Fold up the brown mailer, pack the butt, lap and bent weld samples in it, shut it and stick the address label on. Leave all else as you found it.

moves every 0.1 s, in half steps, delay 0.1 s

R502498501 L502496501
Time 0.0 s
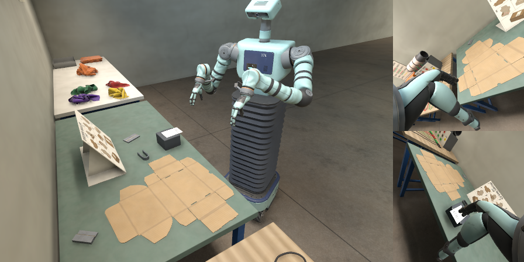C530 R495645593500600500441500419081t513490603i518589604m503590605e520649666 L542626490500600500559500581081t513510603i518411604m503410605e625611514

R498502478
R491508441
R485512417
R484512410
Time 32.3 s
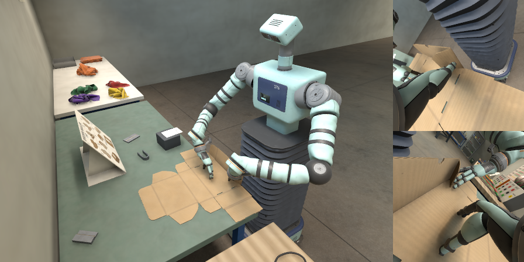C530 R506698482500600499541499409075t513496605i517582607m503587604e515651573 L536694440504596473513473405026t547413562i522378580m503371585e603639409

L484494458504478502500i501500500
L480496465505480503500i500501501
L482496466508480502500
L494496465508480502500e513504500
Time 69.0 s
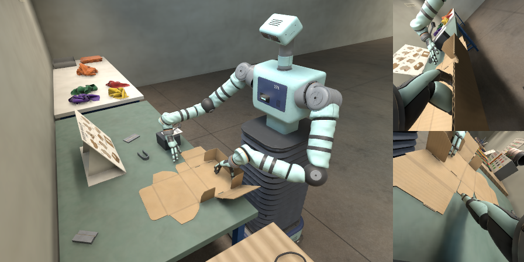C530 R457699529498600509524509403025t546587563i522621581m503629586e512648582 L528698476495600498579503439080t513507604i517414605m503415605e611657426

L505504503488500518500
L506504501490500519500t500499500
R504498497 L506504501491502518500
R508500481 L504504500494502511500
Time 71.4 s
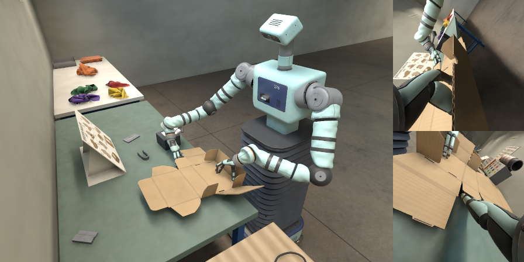C530 R461702519500600500524500403025t546587563i523621581m503629586e514650578 L528698476485598492578507438075t512506605i517420607m503416605e616660428

R499490497494496499500i499500500 L496502495515500472500t501498500m500500501
R499480493494494499500 L497502496512500477500i501497499
R501468485498492499500 L499504497t501499500
R505462478502490501500 Li501496499m500499500
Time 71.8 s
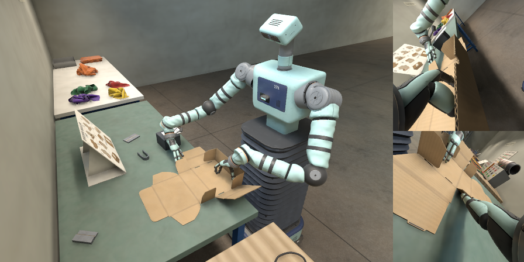C530 R461699518501600497528497404025t546587563i522620582m503629586e514650578 L528698476499600500579501439074t512504605i517420607m503416605e610657426

R509464471502490501500
R512470465502488501500
R514476460502488501500m500502498 Lt500501500
R518484458502492501500m501502498
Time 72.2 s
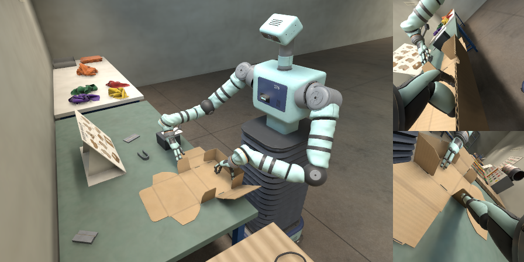C530 R463692511500600499536499407024t546587563i522620581m503627587e511647575 L528698476499600501579501439075t513505605i518419607m504416605e610657426

R522494455502494501500m501503497
R524506456
R524518459m501502497 Li500496499
R521524466m501500500
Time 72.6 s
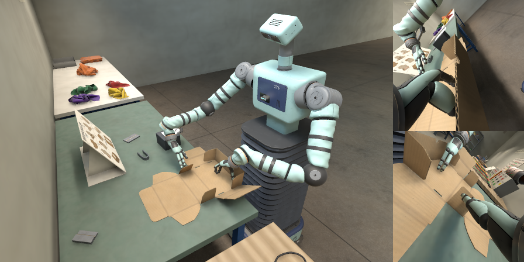C530 R467693501500600500539500408026t546587563i522620581m504630585e510647569 L528698476499600501579501439075t513505605i518419607m504416605e610657426

R516528474m500500499
R511526483m500501498
R507520490
R505510496m500501499
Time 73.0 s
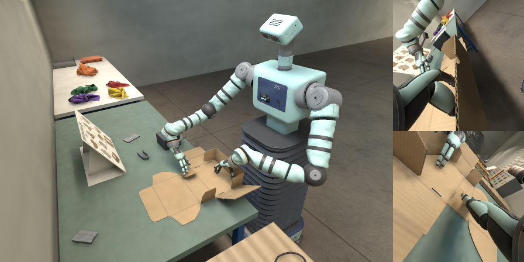C530 R470700496500600500539500408026t546587563i522620581m504630584e513648563 L528698476499600501579501439077t513505605i518415606m504416605e610657426

hold
R498486508
R489462521m500499501
R480454537e490492524
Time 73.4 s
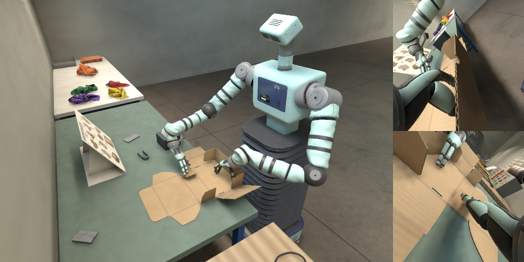C530 R469698497500600500539500408026t546587563i522620581m504631583e513649564 L528698476499600501579501439077t513505605i518415606m504416605e610657426

R472460553m499499502e488490527
R472480562499504497500
R476502562497510496500m500499501
R484510548498510499500
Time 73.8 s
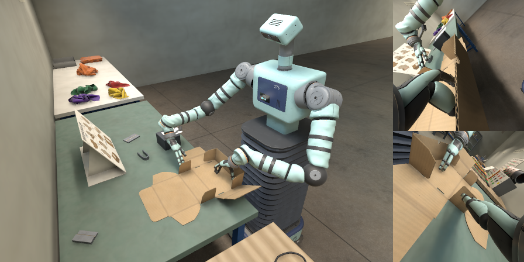C530 R464692509501600499537499407026t546587563i522620581m503630585e511647571 L528698476499600501579501439077t513505605i518415606m504416604e610657426

R492506528500506500500
R497502510
hold
hold
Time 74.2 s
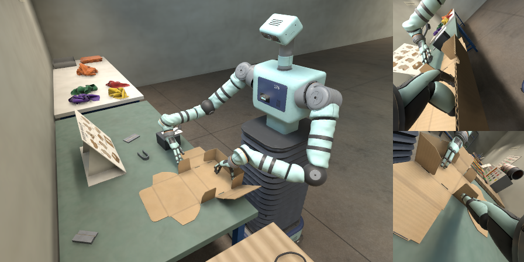C530 R462694514501600499533498406025t546587563i522620581m504629586e511648575 L528698476499600500579501439077t512505605i518415606m503416604e610657426

hold
R502494501 L503506499
R502486501e497486505 Le502496510
R502476501499500502500e494470506 Le502486513
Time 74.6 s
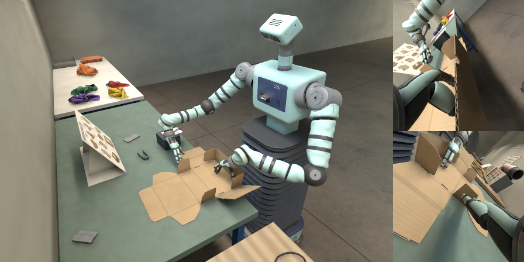C530 R462693514501600499533498406025t546587563i522620581m504629586e511648575 L528698476499600501579501439077t512505605i518415606m503416604e610657426

R500468500e495458504 Le501476514
R503466499e497454501 Le501472514
R503464499e498452499 Le500468516
R502464501e499454497 Le500468516
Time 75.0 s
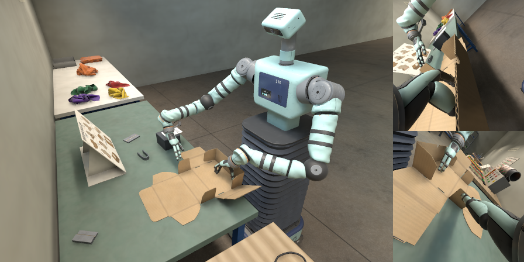C530 R462686514500600498533498406025t546587563i522620581m504629586e511640577 L528698476499600500579501439077t512505605i518415606m503416605e611652428

R502468501e500458496 Le499472515
R503476499e500468496 L503504499e498478512
R502484501e497476496 Le498484508
hold
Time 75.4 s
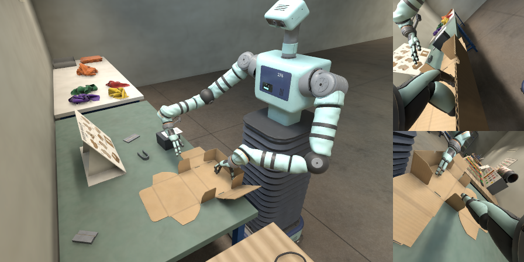C530 R462681514500600498533498406025t546587563i522620581m504629586e511631577 L528698476499600500579501439077t512505605i518415606m503416605e612646431

hold
hold
hold
hold
Rt501500500i500499501
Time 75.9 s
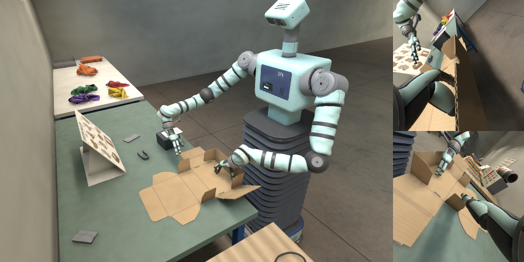C530 R462680514500600498533498406025t546587563i522620581m504629586e510629577 L528698476499600501579501439077t512505605i518415606m503416604e612645431

Rt514488507i499494507m500496504
Rt519465522i498484515m500487511
Rt505440535i497476518m500474516
Rt471425536i497477515m500472514
Rt454435521i498485508m500475508
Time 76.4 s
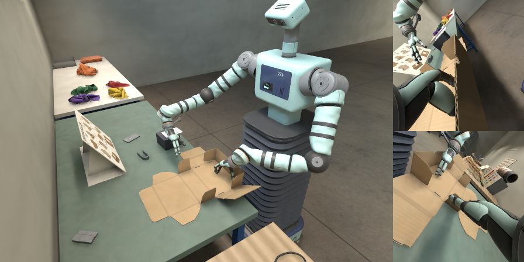C530 R462680514500600498533498406041t564557583i520606595m504615597e510629577 L528698476499600501579501439077t512505605i518415606m503416604e612645431

Rt461462507i499491504
Rt479479498
hold
Rt493495498
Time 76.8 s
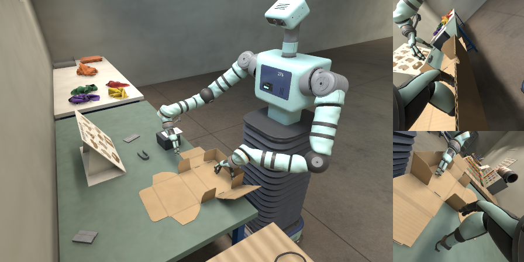C530 R462680514500600498533498406081t519495605i518590604m504591605e510629577 L528698476499600501579501439077t512505605i518415606m503416604e612645431

Rt495498499
R505494496t496506501i500493502m500496501 L501502498t500501500
R517478477500498500500t499512501i500487501m500490500 L501490498t500508497i500493497m500492498
R532464458501492498500t500516501i500485501m500487500 L501478498t501519491i500484491m500485494
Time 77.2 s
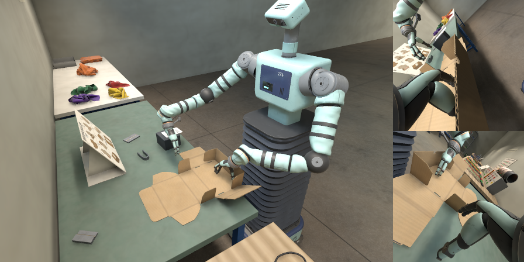C530 R462680514500600498533498406081t513491604i518587605m504589605e510629577 L528698476499600501579501439077t512505605i518415606m503416605e612645431

R544468442503490499500t500512500i500489500m500488500 L490478497498504499500t499523487i500475485m500478488
R552480432502488501500t500511500i500489500m500488500 L478490495499506497500t498518487i500483488
R551496434500488500500t500513500i500489500m500488500 L467498494499508497500t500509492i500489491m500488492
R545510445500490500500t500506500i500490500m500488500 L461502493497508496500t501504495
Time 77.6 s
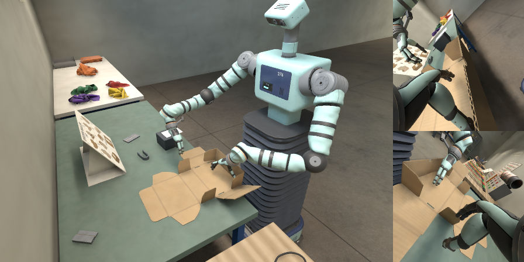C530 R470675502500600500540500408052t513508605i518571606m504574605e510629572 L525695475501600500578499437081t512528593i518393594m503395595e608643430

R533522459500494500500t500504500i500495500m500495500 L467510494496508498500i500498498
R520532475500496500500t500503500m499495500 L478516495498506499500
R512542490i500497500m500499500 L488520498
R505542498t501511498i499492498m500496499 L496524500500502500500
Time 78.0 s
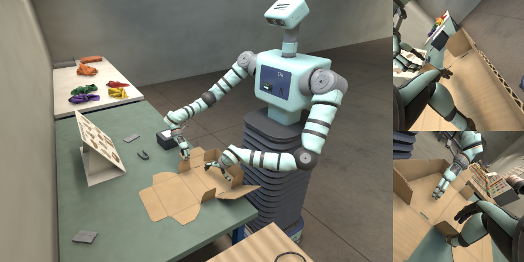C530 R477680492501600500545500411035t513515605i518562606m504564605e513631565 L518698474503600498574497433081t513531589i518390590m503389591e600641432

R504526502t500501500i500499500m500499500 L499526502
Ri500503500 L500524500
L503522499
Ri500502500
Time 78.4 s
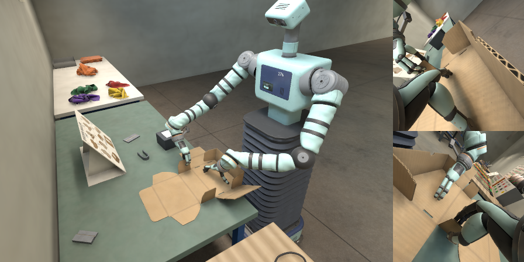C530 R478686492500600500545500411028t513519604i518559605m504561605e514633563 L517702474501600500573499432081t513531588i518389589m504387588e599642433

L502516501m500504504
Li500502501m500504505
Lt500500501m500504506
Li500502502m499505506
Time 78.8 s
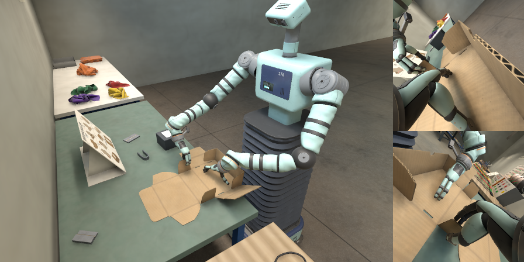C530 R478686492500600500545500411031t513518605i518561605m503562605e514632563 L517702473500600500573500432081t513532588i518389589m504387588e599642434

R497498501 Lm499505506
Lt498499500m499506506
R497498501 Li500502501
Li500502501m499507506
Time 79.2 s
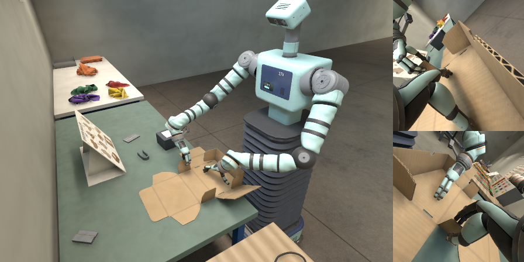C530 R478686492500600500545500411031t513518605i518561605m503562605e514632563 L517702474499600500573501432081t513532589i518389590m504387589e599642434

Lt499499501m499507507
hold
Rt500506500i500496500m500495500 Lt500499501m499508507
hold
Rt500506500i500495500m500495500 Lt500499501m499509507
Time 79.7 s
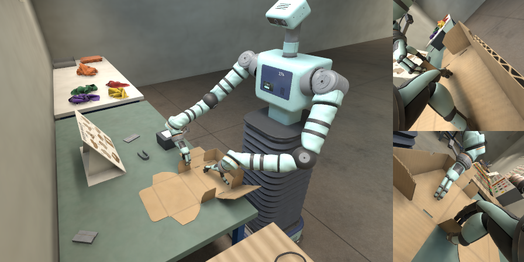C530 R478686492500600500545500411026t513520605i518559605m503559605e514632563 L517702474499600501573501432081t513531588i518390590m504387590e600642433

Rt500505500i500495500m500495500
Rt500504500i500495500m500495500 Lm499510507
Rt500505500i500495500m500495500
Rt500505500i500495500m500495500 Lt500499502
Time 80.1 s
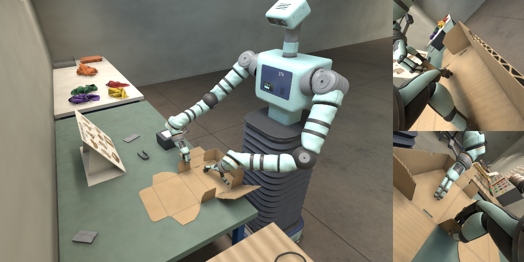C530 R478686492500600500545500411014t513526605i518553605m503553605e514632563 L517702474499600501573501432081t513531588i518390590m504387590e600642433

Rt500505500i500495500m500495500 Lm499511507
Rt500505500i500495500m500495500
Rt500505500i500495500m500495500
Rt500505500i500495500m500495500 Lm499511507
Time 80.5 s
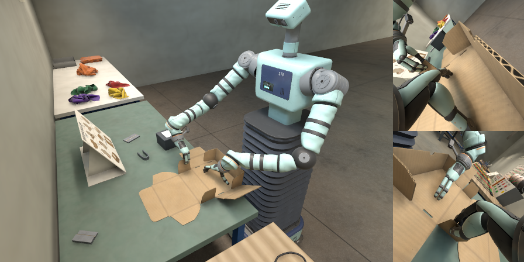C530 R478686492500600500545500411003t513532605i518547606m503547605e514632563 L517702474499600501573501432081t513531589i518391590m503388590e599642433

Rt500505498i500496499m500498499 Li501500500m499512507
Rt501516493i499491496m500495497
Rt503526486i498485492m501492495
Rt504529485i498483491m501491495
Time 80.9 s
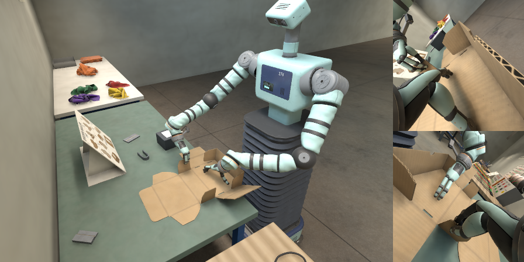C530 R478686492500600500545500411000t513534604i518544605m503546605e514632563 L517702474499600501573501432081t513531589i518390590m503388590e599642433

Ri497483491m501490495 Li500500501m499513508
R499498502 Lt499499501i499500500
hold
hold
R504496505 Lm499514508
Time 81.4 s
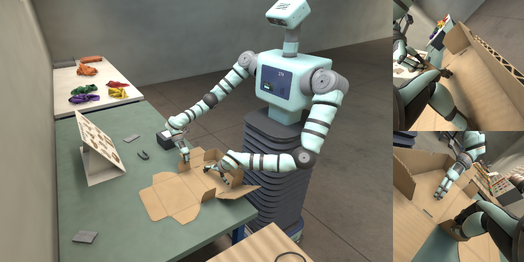C530 R478686492500600500545500411000t513535604i518544605m506545605e514632563 L517702474499600501573501432081t513531589i518390590m503388590e599642433

R511494506
R516492508 Lt499499500
R522492510 Lm499515508
R527492512
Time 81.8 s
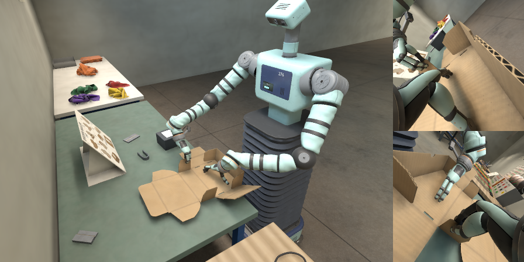C530 R480685492500600500545500411000t513535604i518544605m506545605e515634565 L517702474499600501573501432081t513531589i518390590m504388590e599642433

R533496515
R535500514
R535504514 Lt500498502
R534510513t506528485
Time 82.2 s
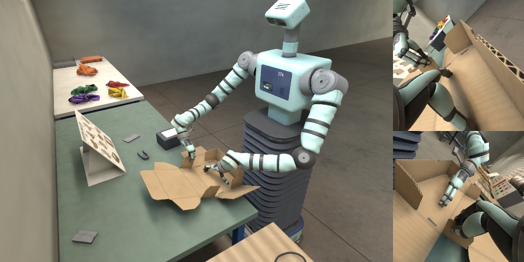C530 R486685495499600500545500411000t512535604i518544605m506545605e517637571 L517702474499600501573502431081t512531588i518390590m506389590e600642433

R531516514 Lm495515509
R528522515
R526526514 Lm495516509
R520528513t508528485 Lm494516508
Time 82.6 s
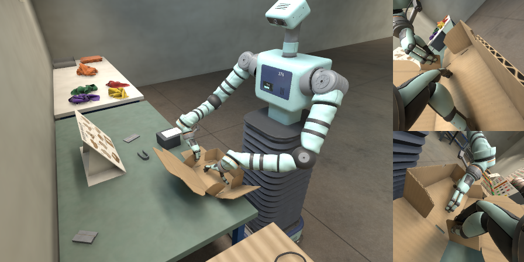C530 R492687497499600500545500411000t511535604i518544605m506544604e521640575 L517702474499600501573502431081t512531588i517390590m506388590e599642434

R515528510
R512526507
R507524504 Lt501498502m495517508
R504520505
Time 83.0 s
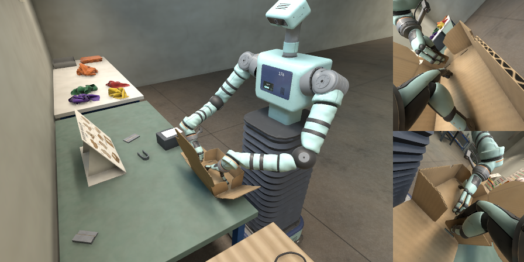C530 R496692499499600500545500411000t513535604i518544605m506544604e524642577 L517702474499600501572502431081t512531588i517390590m504388590e599642434

R501516503
R499512502 Lt502498503m495517509
hold
Lm494517508
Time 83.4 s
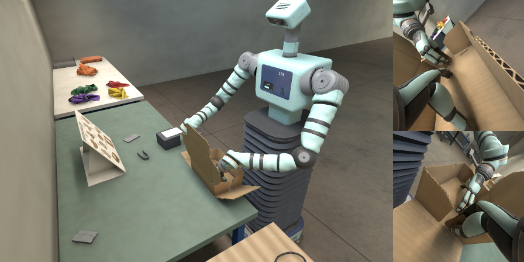C530 R497694500500600500545500411000t513535604i518544605m506544604e525643578 L517702474499600501572501431081t512531589i517390590m504389590e599642434

Lt502499502
Lm494518508
R499504502501502498500 Lt502499501
R500504504501506498500
R501508503
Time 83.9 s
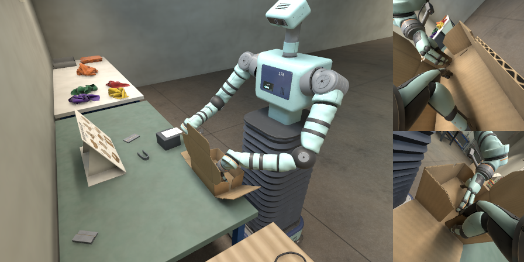C530 R497694500500600500544500410000t513535604i518544605m506545604e525643578 L517702474499600500572501431081t513531590i517390590m504389590e599642434

R503512504
R503514504 Lt502499501
R504514502t508528485i498482491
R502512501
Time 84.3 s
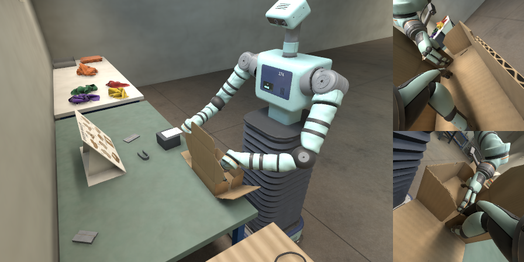C530 R497695500500600499543500410000t513535604i518544605m506545604e526643578 L517702474499600501572501430081t513531589i517390590m504389590e599642434

hold
Lt501499501m494518509
Lt501499500
L501512494t501497503i500502502m496513507
L501474494t500492507i500508506m499511508
L502430492t500488510i500512509m500514510
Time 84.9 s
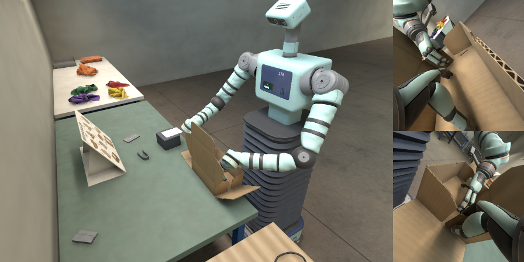C530 R497695500500600499543500410000t513535604i517544605m506545604e526643578 L517701474500600500572500431081t513530590i517391591m502391593e599642433

L499398497i500512509m502510508
L501392498t500494504i500511508m501511507
L508402493500498500500t500496502i500512507m500512505
L515414481t500495502i500515504m500513502e510476464
